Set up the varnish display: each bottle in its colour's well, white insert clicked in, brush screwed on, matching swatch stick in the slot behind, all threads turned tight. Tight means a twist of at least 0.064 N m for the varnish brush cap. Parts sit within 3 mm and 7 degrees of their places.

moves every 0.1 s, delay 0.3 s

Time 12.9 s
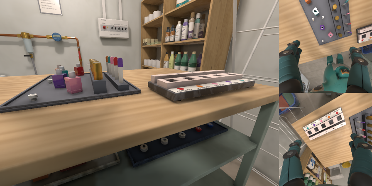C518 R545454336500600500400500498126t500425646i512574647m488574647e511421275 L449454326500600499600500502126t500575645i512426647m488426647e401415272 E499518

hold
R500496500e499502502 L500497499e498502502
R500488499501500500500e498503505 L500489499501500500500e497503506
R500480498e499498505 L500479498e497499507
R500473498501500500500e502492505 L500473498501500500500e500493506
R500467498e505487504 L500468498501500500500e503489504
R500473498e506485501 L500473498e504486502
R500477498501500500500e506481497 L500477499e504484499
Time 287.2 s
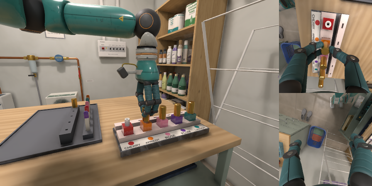C514 R589464215500600500430500571126t500425646i512574647m488574647e518421234 L507533332500600498488502599013t500517645i512487647m488487646e433468333 E545514

L501501500499556500500
L500501500499556500500
L500501500500556500500
L501501499500556500500e502499500
L501501499500556501500
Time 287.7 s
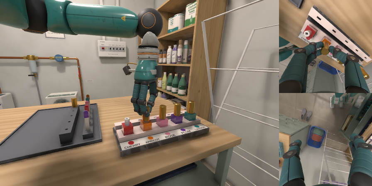C514 R589463215500600500430500571126t500425646i512574647m488574647e518420234 L508533332498600498579503561012t500516645i512487647m488487646e434468333 E545514

L500501499500556500500
L500501499499556500500
L500501499499556500500
L500501499500556500500
L500501499500557500500
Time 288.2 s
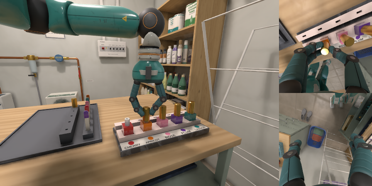C514 R589463215500600500430500571126t500425646i512574647m488574647e518421234 L508533331498600500596502473012t500516645i512487647m488487646e434468333 E545514

L500501499500556500500e499497499
L499501500500556500500
L499501500500556500500
L499501500499556501500
L499501500499557501500
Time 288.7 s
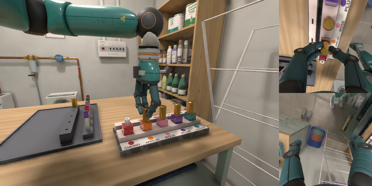C514 R589463215500600500430500571126t500425646i512574647m488574647e518420234 L508533331499600502516502401012t500516645i512487647m488487646e433468333 E545514

L499501500500556500500
L499501500500556500500
L499501500499556501500
L500501500499552501500t500491496i500508497m500507497
L499501500499532501500t500497499i500503499m500502499
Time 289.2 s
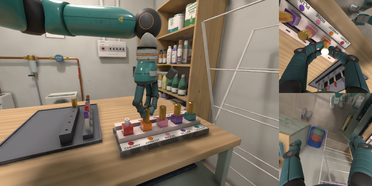C514 R589464215500600500430500571126t500425646i512574647m488574647e518421234 L507534331501600501430501429012t500516645i512487647m488487646e432469333 E545514

L499501500500510502500t500501500i500499500m500499500
L499501500500499501500t500502500i500498500m500498500
L500501500500494500500t500503500i500497500m500497500e501496500
L499500500500488500500t500504500i500496500m500496500
L500500500500480500500t500506500i500492500m500493500
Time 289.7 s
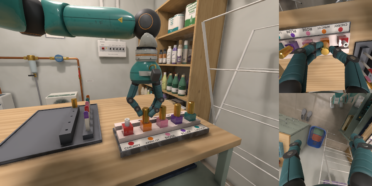C514 R589464215500600500430500571126t500425646i512574647m488574647e518421234 L507534331499600500402499480015t500518645i512486647m488486646e433470333 E545514

L500500500500467500500t500503500i500494500
L501500499500455500500
L501499499500448500500i500499500m500499500
L501500500500451500500
L500500500500469500500
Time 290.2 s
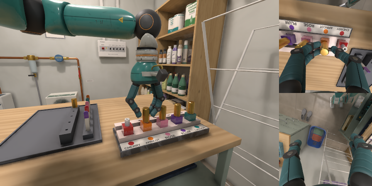C514 R589464215500600500430500571126t500425646i512574647m488574647e518421234 L507534331499600500423499436028t500523645i512478647m488478646e433469333 E545514

L500500500500489500500
hold
hold
L501500500501478500500
L501500500501457500500e501497500
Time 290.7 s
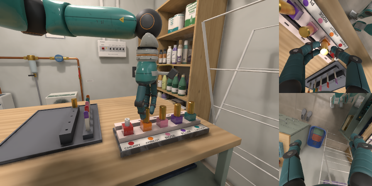C514 R589464215500600500430500571126t500425646i512574647m488574647e518421234 L507534331499600499461499408028t500523645i512478647m488478646e433469333 E545514

L501500500500449500500
L501500500500447499500
L501501500501447500500
L501500501501447500500
L501500501500447500500
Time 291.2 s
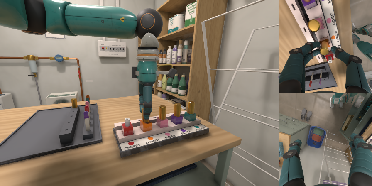C514 R589464215500600500430500571126t500425646i512574647m488574647e518421234 L508534331499600499519500402028t500523645i512478647m488478646e433469333 E545514

L500500500500447499500e500497500
L500500500501447500500
L500500501501448500500
L500500501500448500500
L500500501500447499500
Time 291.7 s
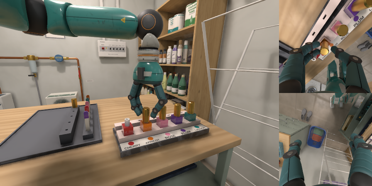C514 R589464215500600500430500571126t500425646i512574647m488574647e518421234 L508534331499600500596501471028t500523645i512478647m488478646e434468333 E545514

L500500501500447500500
L499500501500448500500t500496500i500505499m500503500e500496500
L499500501500447500500m500504500
L499500501501450500500t500496500i500505500m500504500
L500500500501466500500t500496500i500504500m500504500
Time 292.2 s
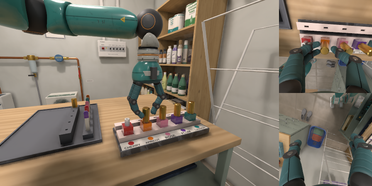C514 R589464215500600500430500571126t500425646i512574647m488574647e518421234 L508534332499600499578501562027t500522645i512479647m488478646e434468333 E545514

L500500500500484500500t500496500i500504500m500504500
L500500500t500496500i500505500m500504500
Lt500501500i500500501m500504500
L500500500500502500500t500499500i500501500m500499500
L500500500500506500500t500495498i500504498m500503499
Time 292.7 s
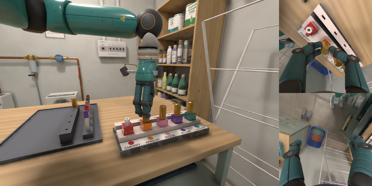C514 R589463215500600500430500571126t500425646i512574647m488574647e518420234 L508533332499600500537501593016t500517646i512484647m488484646e434468333 E545514

L500501500500525500500t500489496i500508497m500506498
L501501499500545500500i500507497
L501500499500554500500m500506498
L501500499500556500500t500490496i500508497m500507497
L500500499499556501500t500489496i500509497m500508497e501498500
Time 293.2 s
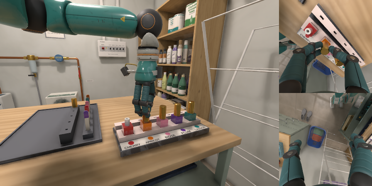C514 R589463215500600500430500571126t500425646i512574647m488574647e518420234 L508533332499600500560501580014t500516645i512485647m488485646e434468333 E545514

L500500499499556501500t500488495i500510496m500509497
L500500499500557500500
L500500499500557500500
L500500499500556500500
L500500499499556500500
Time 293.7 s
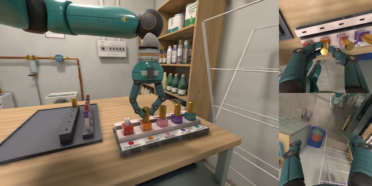C514 R589463215500600500430500571126t500425646i512574647m488574647e518420234 L508534331499600499600501490013t500515645i512485646m488485646e434468333 E545514

L499500499499556500500
L499500500500556500500e499498500
L499500500500557500500
L499500500499557500500
L499500500499556501500
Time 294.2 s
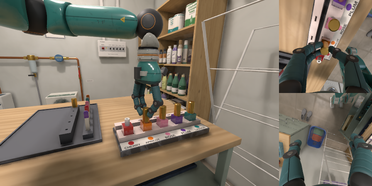C514 R589463215500600500430500571126t500425646i512574647m488574647e518421234 L508534331499600500542500409013t500516645i512485646m488486646e433469333 E545514

L499500500500556500500
L499500500500557500500
L499500501500557500500e499498499
L500500501499556501500
L500500501499552501500
